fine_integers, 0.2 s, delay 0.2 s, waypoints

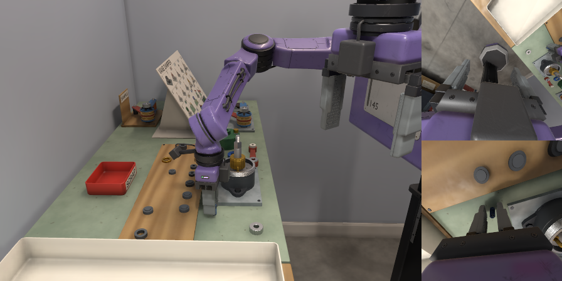R 534 -39 18, 0 0 -100, -34 -94 0, 25. L 374 282 332, 0 0 -100, 38 -92 0, 94. Base. Camera 616 648 500, -11 -91 -41, -99 14 -3
53382,-3932,1807,-30946,5367,6,2463,37416,28217,33248,-30774,-6119,-1,9400,0,0,0

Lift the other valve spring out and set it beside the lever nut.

52201,-5762,10096,-30373,7958,-8,2463,37433,28183,33234,-30773,-6119,0,9400,-3,0,-1
